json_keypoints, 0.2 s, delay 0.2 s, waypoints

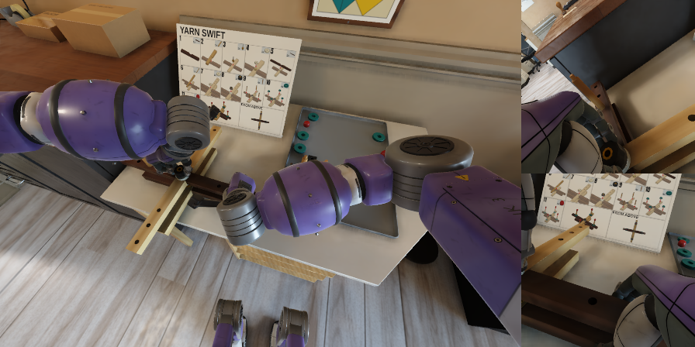R 412 127 23, 8 41 -91, 98 -20 0, 35, tips 15 22 124, 21 72 125, 4 72 125, -12 68 121. L 437 255 91, 0 0 -100, -16 -99 0, 24, tips 14 -27 124, 24 -67 125, 6 -67 125, -10 -41 64. Base. Head 7 56. Camera 184 8 494, 55 7 -83, 12 -99 0
{"right": {"points": [401.8, 77.2, 131.9, 385.1, 132.1, 23.0, 438.7, 121.3, 23.1], "thumb": [14.7, 22.2, 124.2], "index": [21.2, 71.7, 125.3], "middle": [4.3, 72.3, 125.0], "ring": [-12.2, 68.3, 121.4]}, "left": {"points": [436.8, 254.5, 211.5, 433.5, 232.8, 91.4, 440.8, 276.4, 91.5], "thumb": [13.9, -27.4, 124.1], "index": [24.1, -66.7, 125.1], "middle": [6.2, -66.6, 124.7], "ring": [-10.0, -40.6, 63.6]}, "base": [0.0, 0.0, 0.000], "head": [0.118, 0.980]}

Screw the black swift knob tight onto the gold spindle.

{"right": {"points": [401.9, 77.5, 132.0, 392.4, 130.9, 23.1, 431.3, 123.1, 23.1], "thumb": [14.6, 44.1, 118.2], "index": [20.5, 58.8, 122.4], "middle": [4.5, 65.5, 123.1], "ring": [-11.6, 65.3, 120.7]}, "left": {"points": [437.6, 255.2, 210.1, 428.0, 244.2, 90.1, 447.3, 266.2, 90.2], "thumb": [17.9, -53.4, 115.1], "index": [22.2, -51.9, 120.3], "middle": [6.2, -55.6, 120.7], "ring": [-10.0, -40.6, 59.0]}, "base": [-0.1, -0.1, 0.000], "head": [0.119, 0.980]}
